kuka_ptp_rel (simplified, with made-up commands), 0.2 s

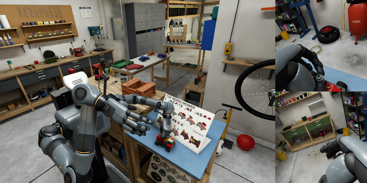R joints 78 17 -12 114 32 -114 101, 536 12 1358, 33 75 -57, 91 -41 -1, 96, tips 17 -13 122, 29 106 123, 6 107 125, -18 107 121. L joints -18 64 23 119 104 -77 -22, 412 358 903, -20 -28 -94, -75 65 -3, 3, tips 17 -31 107, 25 -57 109, 6 -45 63, -13 -42 57. Torso joints 603. Base. Camera 832 -306 1687, -61 65 -46, 75 66 -7

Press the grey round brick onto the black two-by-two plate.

R: PTP_REL {A1 -0.02, A2 0.00, A3 -0.02, A4 -0.07, A5 -0.01, A6 0.06, A7 -0.02}
L: PTP_REL {A1 0.08, A2 -0.18, A3 -0.62, A4 -0.20, A5 -0.36, A6 0.33, A7 -0.30}
L: GRIP(0.0)
